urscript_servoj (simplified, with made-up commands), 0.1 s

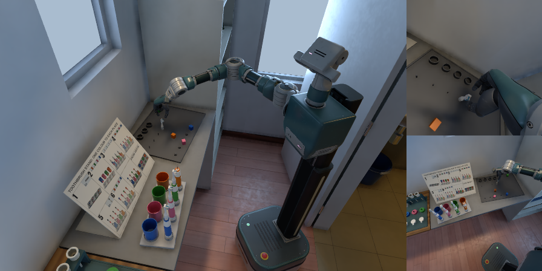R joints 82 77 -88 87 57 -63 59, 565 -515 121, -1 1 -100, 76 -65 -1, 17, tips 15 25 124, 15 70 126, 6 44 74, -10 40 66, -21 39 59. Torso joints 713. Base. Camera 749 643 1002, -26 -70 -66, -94 33 2
servoj([1.4354, 1.3368, -1.5338, 1.5106, 1.0032, -1.0961, 1.0356])
rq_move(210)
set_thumb([0.015, 0.025, 0.124])
set_index([0.015, 0.070, 0.126])
set_middle([0.006, 0.044, 0.074])
set_ring([-0.010, 0.040, 0.066])
set_little([-0.021, 0.039, 0.059])
set_torso([0.713])
set_base([0.000, 0.000, 0.0000])

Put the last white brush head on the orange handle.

servoj([1.4147, 1.3409, -1.5373, 1.4838, 0.9986, -1.0584, 1.0329])
set_middle([0.006, 0.043, 0.073])
set_little([-0.021, 0.039, 0.060])
set_base([0.000, 0.000, -0.0003])
